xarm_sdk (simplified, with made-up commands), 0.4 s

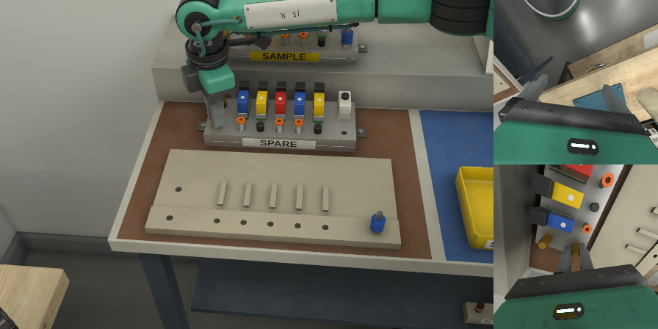R 754 -214 39, 0 0 -100, -90 43 0, 16. L 497 316 220, 0 0 -100, 0 100 0, 110. Base. Camera 226 255 636, 49 -50 -72, -75 -66 -5
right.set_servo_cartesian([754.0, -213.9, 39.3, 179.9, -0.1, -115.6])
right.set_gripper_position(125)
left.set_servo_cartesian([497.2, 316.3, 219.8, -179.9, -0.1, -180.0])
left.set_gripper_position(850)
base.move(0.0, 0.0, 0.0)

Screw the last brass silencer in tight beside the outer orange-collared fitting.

right.set_servo_cartesian([754.0, -215.3, 39.2, 179.8, -0.2, -132.5])
right.set_gripper_position(241)
left.set_servo_cartesian([497.2, 315.8, 219.9, -180.0, -0.1, -180.0])
